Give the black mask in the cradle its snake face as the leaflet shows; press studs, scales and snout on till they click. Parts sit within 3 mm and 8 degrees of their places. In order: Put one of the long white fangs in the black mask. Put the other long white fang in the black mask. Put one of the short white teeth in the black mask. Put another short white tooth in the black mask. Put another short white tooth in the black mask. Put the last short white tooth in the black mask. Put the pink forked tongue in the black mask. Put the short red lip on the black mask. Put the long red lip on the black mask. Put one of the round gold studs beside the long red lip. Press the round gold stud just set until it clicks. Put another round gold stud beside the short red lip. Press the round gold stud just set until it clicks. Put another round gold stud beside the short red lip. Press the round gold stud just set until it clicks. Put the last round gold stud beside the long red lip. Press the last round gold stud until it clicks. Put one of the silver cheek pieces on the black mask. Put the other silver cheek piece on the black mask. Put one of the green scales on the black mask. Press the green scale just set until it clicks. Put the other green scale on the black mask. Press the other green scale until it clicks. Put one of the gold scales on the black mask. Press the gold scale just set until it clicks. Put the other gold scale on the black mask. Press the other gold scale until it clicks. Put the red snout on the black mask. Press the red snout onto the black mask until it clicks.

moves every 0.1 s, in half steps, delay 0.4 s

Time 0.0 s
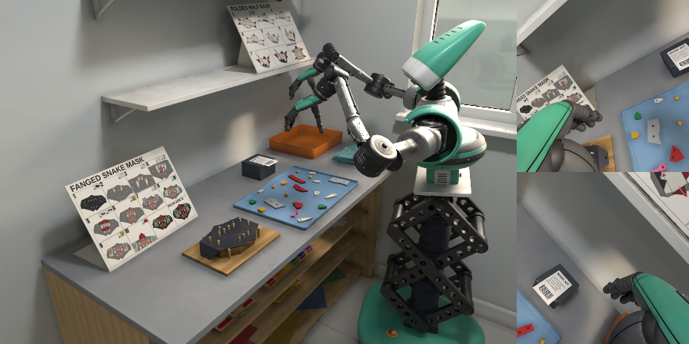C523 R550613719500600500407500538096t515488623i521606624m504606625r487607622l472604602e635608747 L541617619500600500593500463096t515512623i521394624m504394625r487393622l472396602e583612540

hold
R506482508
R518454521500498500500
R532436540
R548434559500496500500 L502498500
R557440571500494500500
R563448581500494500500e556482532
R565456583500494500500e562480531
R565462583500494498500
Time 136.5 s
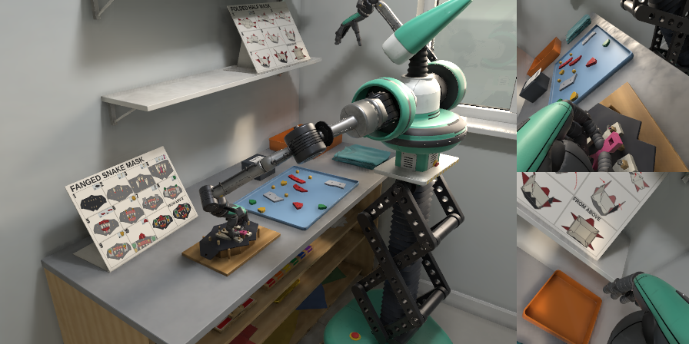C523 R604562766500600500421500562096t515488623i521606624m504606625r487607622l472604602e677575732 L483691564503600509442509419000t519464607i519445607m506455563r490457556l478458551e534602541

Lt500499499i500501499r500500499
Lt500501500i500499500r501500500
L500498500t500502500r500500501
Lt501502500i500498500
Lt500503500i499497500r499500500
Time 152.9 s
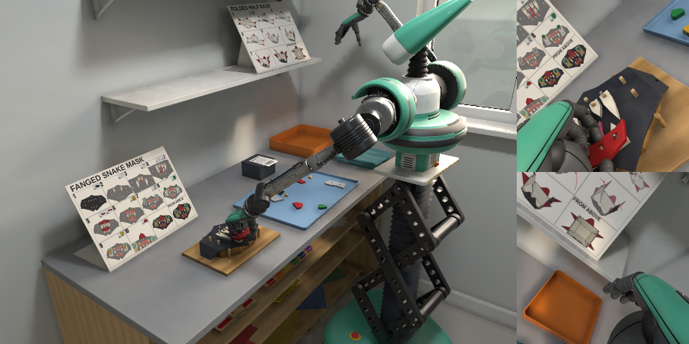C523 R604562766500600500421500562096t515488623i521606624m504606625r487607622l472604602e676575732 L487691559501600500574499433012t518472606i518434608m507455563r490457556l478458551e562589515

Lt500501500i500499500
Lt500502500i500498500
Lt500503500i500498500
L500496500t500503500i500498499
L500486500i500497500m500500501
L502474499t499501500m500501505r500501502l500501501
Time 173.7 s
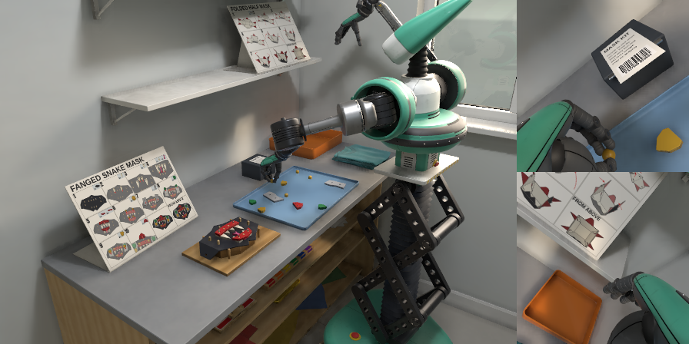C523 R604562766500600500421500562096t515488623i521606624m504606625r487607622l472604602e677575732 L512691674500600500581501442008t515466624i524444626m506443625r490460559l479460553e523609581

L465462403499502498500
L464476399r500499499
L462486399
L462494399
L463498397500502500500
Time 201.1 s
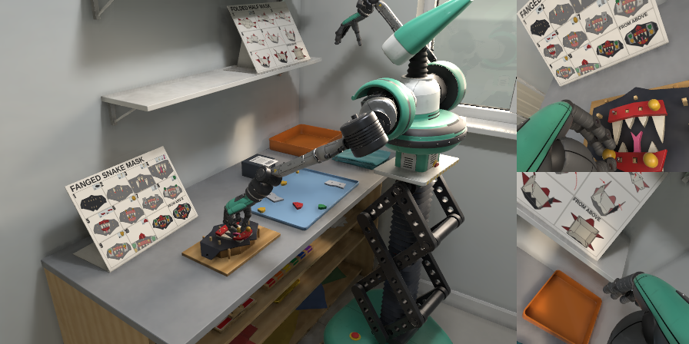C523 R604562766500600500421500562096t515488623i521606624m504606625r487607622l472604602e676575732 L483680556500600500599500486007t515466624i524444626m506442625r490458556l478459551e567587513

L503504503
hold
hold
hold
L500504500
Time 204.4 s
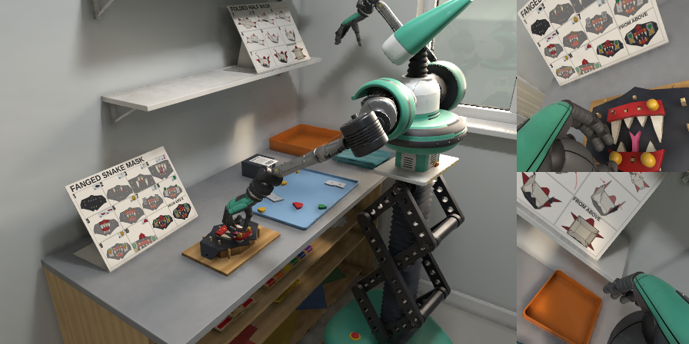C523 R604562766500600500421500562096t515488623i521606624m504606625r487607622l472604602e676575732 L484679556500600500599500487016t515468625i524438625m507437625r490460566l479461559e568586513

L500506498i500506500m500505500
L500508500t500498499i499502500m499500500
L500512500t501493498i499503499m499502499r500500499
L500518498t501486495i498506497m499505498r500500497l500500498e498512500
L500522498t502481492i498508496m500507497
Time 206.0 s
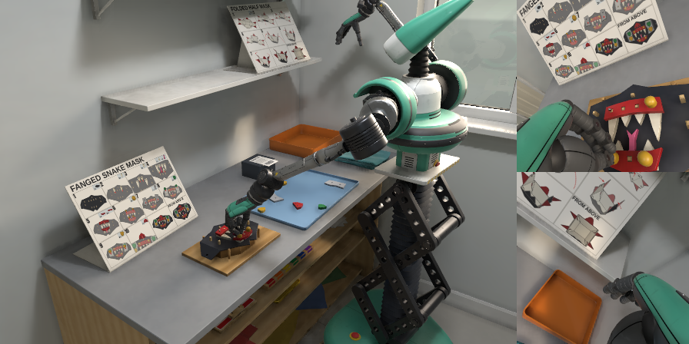C523 R605562766500600500421500562096t515488623i521606624m504606625r487607622l472604602e677575732 L484682556499600500599501487000t514457625i523449625m506448624r490459561l479460555e567588513

L543496607500502500500e466518513
L539500606500502500500e457524518
L539500604500504500500e446518528
L539498604
L541500604500502498500
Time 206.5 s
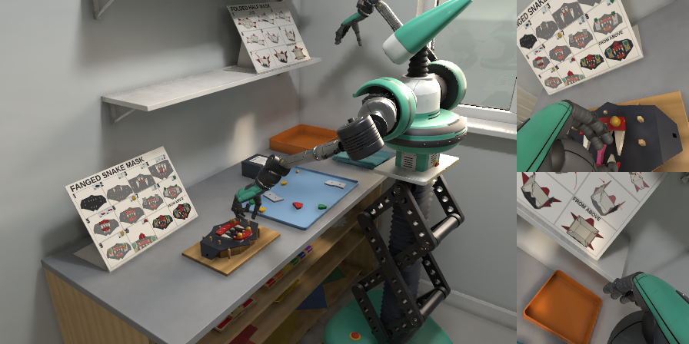C523 R604562766500600500421500562096t515488623i521606624m504606625r487607622l472604602e677575732 L492677575500600500599500485022t515472624i524435625m506434625r490460566l479461559e566589513

L541500604500504498500
L543500605
L541500604498504500500
L539498606498504500500
L539498606500504500500
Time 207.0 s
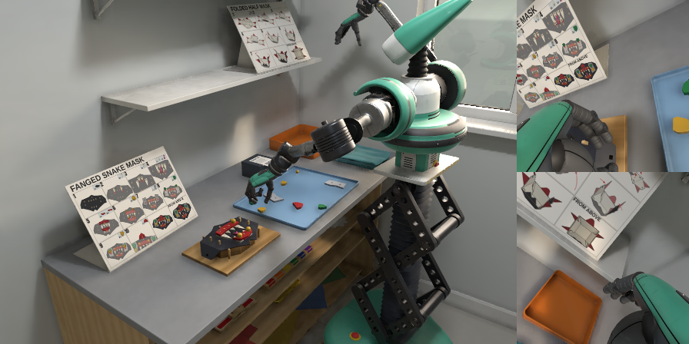C523 R604562766500600500421500562096t515488623i521606624m504606625r487607622l472604602e676575732 L502678603500600501599500483024t515472624i524434625m506433625r490460566l478461559e550593522

L539498606500506500500e442504605
L541500604e450502614
L539498604500504500500e463506614
L539500606500506500500e473508613
L539502606e483512613
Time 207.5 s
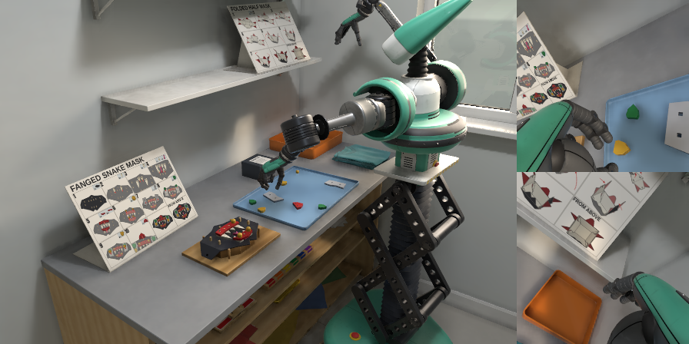C523 R604562766500600500421500562096t515488623i521606624m504606625r487607622l472604602e677575732 L513678632500600500598500480024t515472624i524434625m506433625r490460566l478461559e531596545

L539506606500504500500e494514614
L539512604500506500500e505518610
L537516603501506502500e514520606
L537522603502506500500e523522604
L538530601502506500500
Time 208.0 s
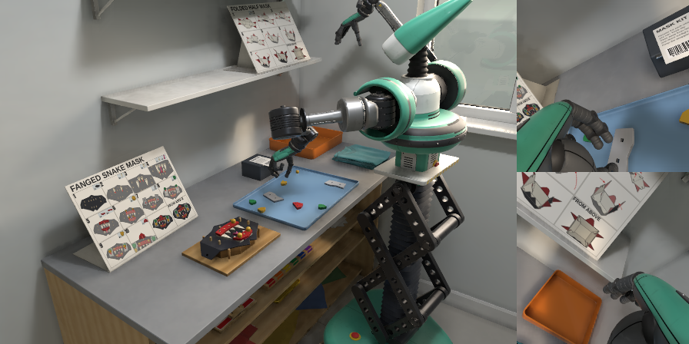C523 R604562766500600500421500562096t515488623i521606624m504606625r487607622l472604602e677575732 L524678660500600500597500475024t515472624i524434625m506433625r490460566l478461559e522598576

L536532601502506500500
L533532602502506500500
L533532602502506500500e555526589
L530530600501506502500e562522585
L525526592501506502500e566526577
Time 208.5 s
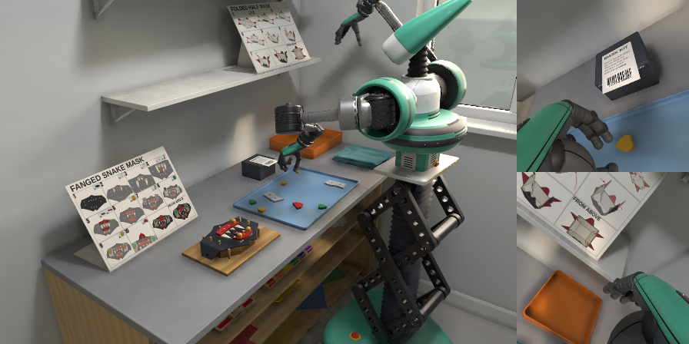C523 R604562766500600500421500562096t515488623i521606624m504606625r487607622l472604602e677575732 L534684688500600500596500470024t515472624i524434625m506433625r490460566l478461559e526603604

L518520578e560522559
L513516559502504500500e551516545
L505508532
hold
L496500499
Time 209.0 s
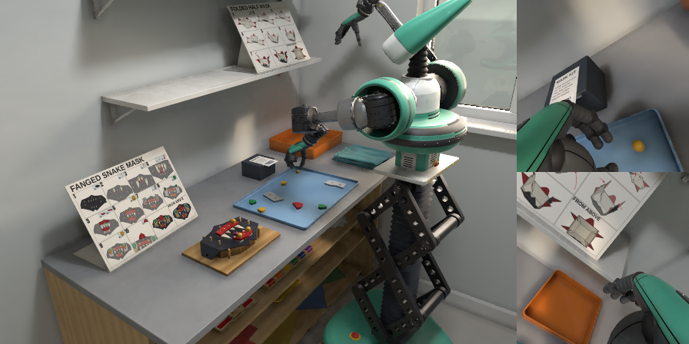C523 R604562766500600500421500562096t515488623i521606624m504606625r487607622l472604602e677575732 L543693714500600499594500466024t515472624i524434625m506433625r490460566l478461559e542611628

hold
L498502500
L499512498
L499522498
L499526498
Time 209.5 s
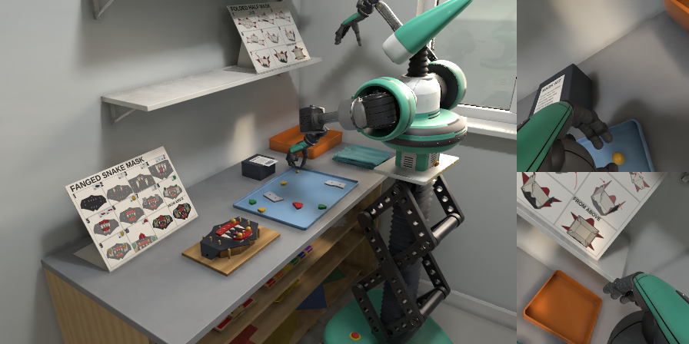C523 R604562766500600500421500562096t515488623i521606624m504606625r487607622l472604602e677575732 L544694720500600500594500465024t515472624i524434625m506433625r490460566l478461559e549613634

L500526498
L500522500
L498518500
hold
L500508498
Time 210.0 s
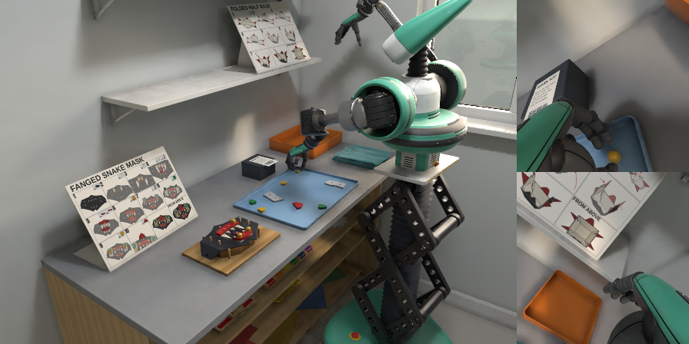C523 R604562766500600500421500562096t515488623i521606624m504606625r487607622l472604602e677575732 L544699720500600500594500465024t515472624i524434625m506433625r490460566l478461559e550615634

hold
Lt501501501
Lt501499501i500502500m500502500
L500504500t500497500i500505500m500504500
L500502500t500496500m500505500
Lt500496500i500505500m500505500
Lt501496500i500505500m500505500
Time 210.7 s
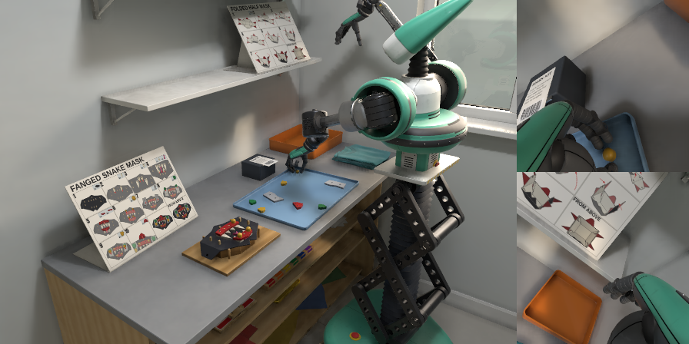C523 R604562766500600500421500562096t515488623i521606624m504606625r487607622l472604602e677575732 L544701720500600500593500465023t515472624i524434625m506433625r490460566l478461559e552617634

Lt501495500i500505500m500505500
Lt501495500i500505500m500505500
L498496500t501497500i500505500m500505500
L498486500t501497499i499501499m500501499
L498472500t501492497i499503498m500502498r500500499l500500499
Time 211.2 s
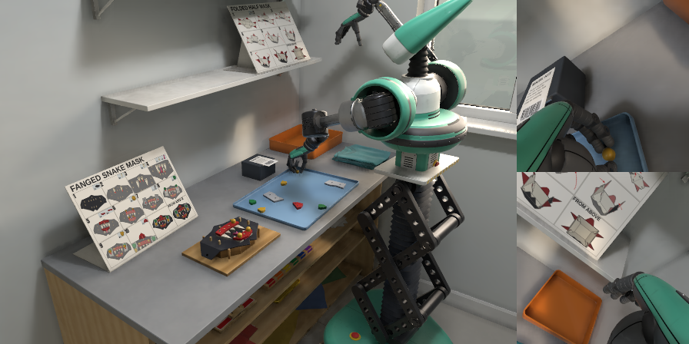C523 R604562766500600500421500562096t515488623i521606624m504606625r487607622l472604602e677575732 L544701720500600500593500464014t514469624i524440625m506440625r490460566l478461559e552617634

L500462498t501486496i498504498m500504498r500500497l501500497
L500472498t501486496i499506498m500505498
Lm500506497r500500497
Li499508497r500500497l501500498
Ll500500498
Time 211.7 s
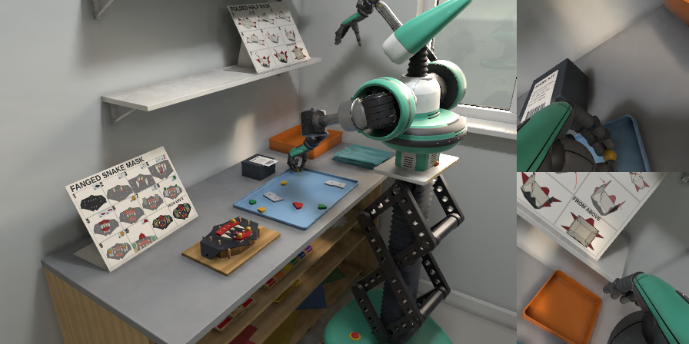C523 R604562766500600500421500562096t515488623i521606624m504606625r487607622l472604602e677575732 L544698720500600500594500465009t515468625i524443625m506443625r490460566l478461559e550616634

L499498496r500500497l500500498
L490490471500496500500r500500497l500500498e473484483
L480478444500492500500
L472468419500490500500i498506498r500499498l500499498
L464462407500490500500
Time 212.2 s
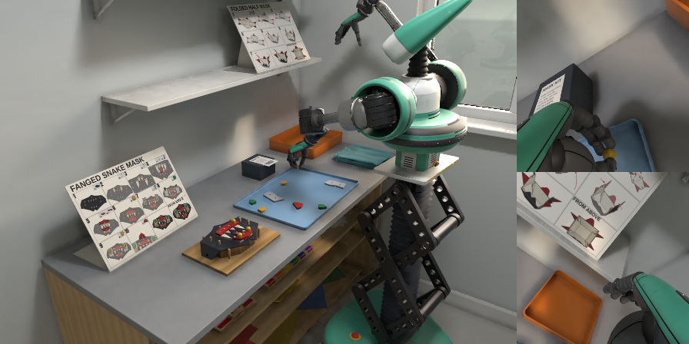C523 R604562766500600500421500562096t515488623i521606624m504606625r487607622l472604602e677575732 L544695720500600500594500465007t515466624i524444625m507443625r490460561l479461555e549614633

L458458402499488498500e436468421
L455456403499486498500r499499499l500499499e445464419
L455456405498486500500e454468417
L453456405498486500500e461470413
L451460402498486500500r500499499l500499499e468472410
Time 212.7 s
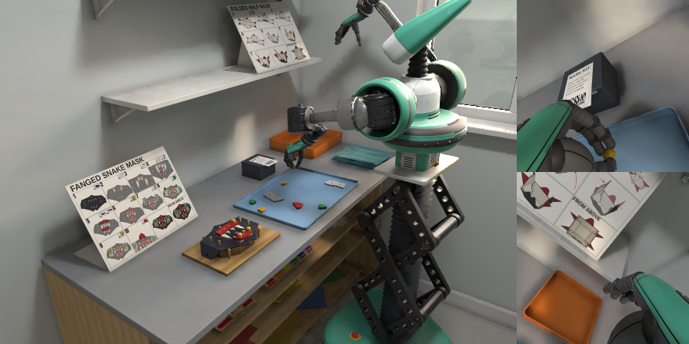C523 R604562766500600500421500562096t515488623i521606624m504606625r487607622l472604602e677575732 L538688705499600501596501471008t515466624i524443625m507443625r491459558l479460552e536609621

L452466400498486500500e475474406
L450474398498484500500e484480404
L450480400498484500500e491482401
L450488400498484500500e498486403
L450498398498484500500e505490402
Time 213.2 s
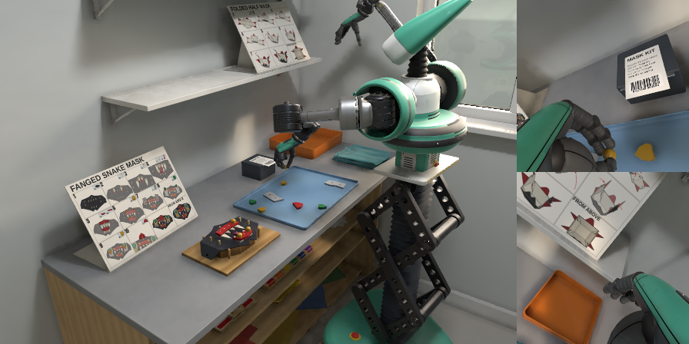C523 R604562766500600500421500562096t515488623i521606624m504606625r487607622l472604602e676575732 L526677679500600501599501483008t515466624i524443625m507443625r490459557l478458551e524600598

L448500397500486500500e513490402
L448500399500486500500
L448498399500484500500
L450500400499484498500
L450500400498486500500
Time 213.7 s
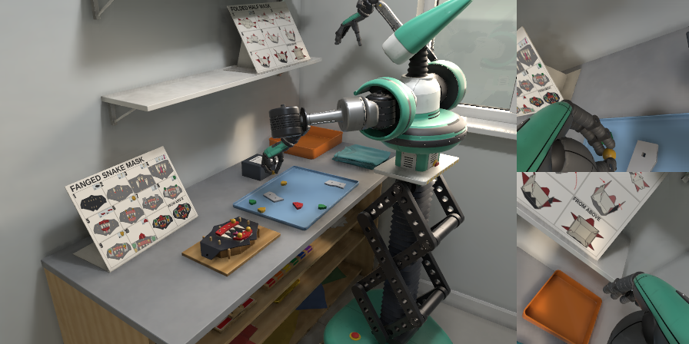C523 R604562766500600500421500562096t515488623i521606624m504606625r487607622l472604602e677575732 L512673652500600500600500497008t515466624i524443625m507443625r490458556l478458551e522596572

L448500399500486500500
L448500399500484500500
L447500401500484500500
L447500401500486502500
L448500399500486502500
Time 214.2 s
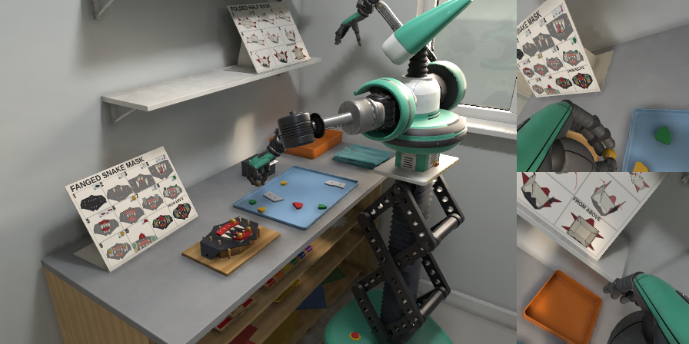C523 R604562766500600500421500562096t515488623i521606624m504606625r487607622l472604602e676575732 L498673625500600500599500511008t515466624i524443625m507443625r490458556l478458551e529595547

L448500399500484500500
L448500399500484500500
L448500399500486500500e534500469
Re496502501 L447502401500486500500e528504476
L450512406500486502500
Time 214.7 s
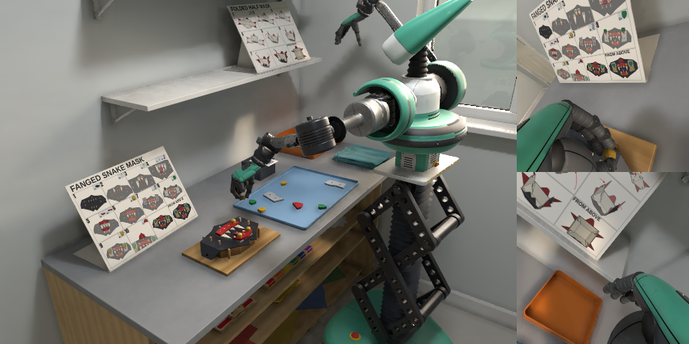C523 R604562766500600500421500562096t515488623i521606624m504606625r487607622l472604602e676575732 L484673598500600500597500524008t515466624i524443625m507443625r490458556l478458551e541593531

L456522418500488502500
L476540447500492500500
L491546479
L499532498
hold
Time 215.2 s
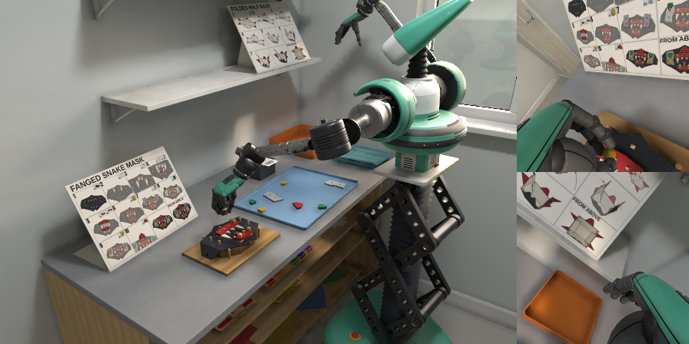C523 R604562766500600500421500562096t515488623i521606624m504606625r487607622l472604602e676575732 L470674572500600500593500537008t515466624i524443625m507443625r490458556l478458551e549593524

hold
L500498500t500488496r500499500
hold
L500506500
L500512500500498500500
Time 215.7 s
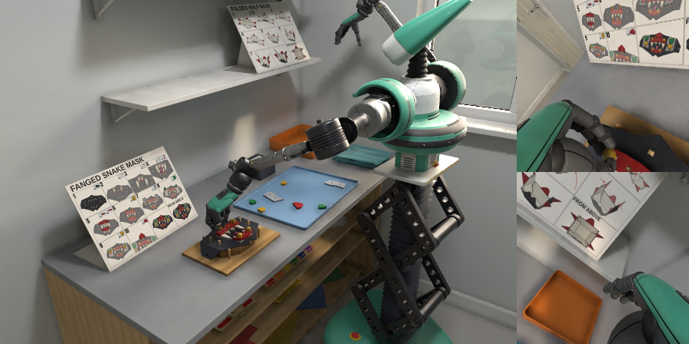C523 R604562766500600500421500562096t515488623i521606624m504606625r487607622l472604602e676575732 L466682565500600500592500540008t515466624i524443625m507443625r490458556l478458551e547593525

L500514500
L500512500
hold
hold
hold
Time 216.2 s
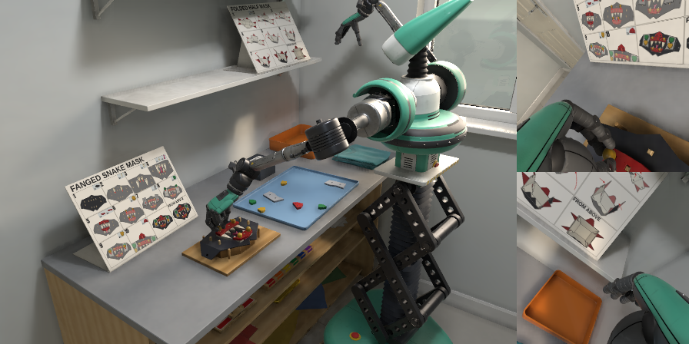C523 R604562766500600500421500562096t515488623i521606624m504606625r487607622l472604602e676575732 L466683565500600500592500540008t514466624i524443625m507443625r490457556l478458551e546593526

hold
Lt500494498i499503499m500503499
Lt501500500i500500501m500501500
Lt500501500i500499500m500499500
Lt500501500i500498500m500498500
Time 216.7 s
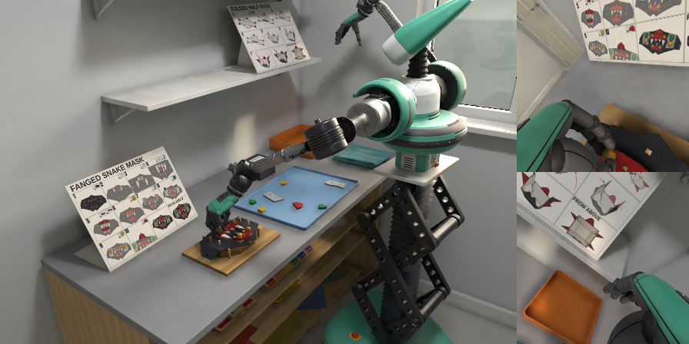C523 R604562766500600500421500562096t515488623i521606624m504606625r487607622l472604602e676575732 L466684565500600500591500541008t514466624i524444625m507443625r490457556l478458551e546593526

Lt500502500i500498499m500497500
L500498500t500502500i500497500m500497500
L500488500t500504500i500496500m500496500
L500478500t500503500i500495500m500496500r500501502l500501501
L502474500t500501500l500501503
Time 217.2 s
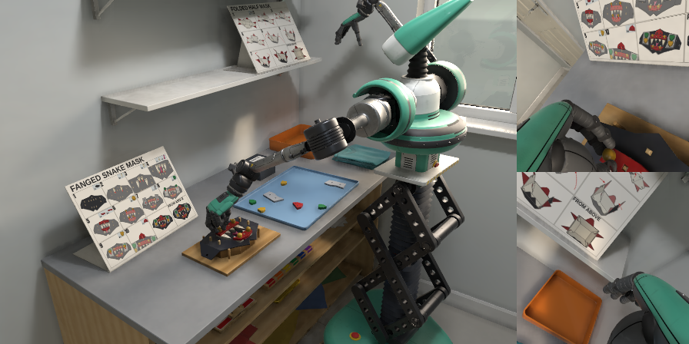C523 R604562766500600500421500562096t515488623i521606624m504606625r487607622l472604602e676575732 L466684565500600500591500541011t514468624i524442626m507442625r490457556l478458551e546593526

L500476500t501499500r500502506l501502506
L500484500r500501504l501501504
hold
Lr500500502l500500502
hold
